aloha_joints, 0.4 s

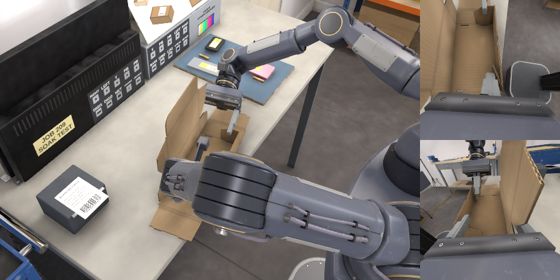R joints 15 80 17 49 29 79 59, 581 -28 61, -24 91 -33, 97 24 -2, 93. L joints 25 51 20 98 5 34 77, 489 130 38, 5 -61 -79, -100 -8 0, 0. Torso joints 581. Base. Camera 167 661 875, 35 -58 -74, -84 -55 3
[0.442, 0.886, 0.341, 1.713, 0.082, 0.589, 1.350, 0.00, 0.257, 1.391, 0.296, 0.861, 0.502, 1.371, 1.034, 0.84, 0.581, 0.000, 0.000, 0.000]

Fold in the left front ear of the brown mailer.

[0.438, 0.871, 0.347, 1.733, 0.087, 0.585, 1.351, 0.00, 0.263, 1.397, 0.296, 0.873, 0.494, 1.348, 1.003, 0.84, 0.580, 0.000, 0.000, 0.000]
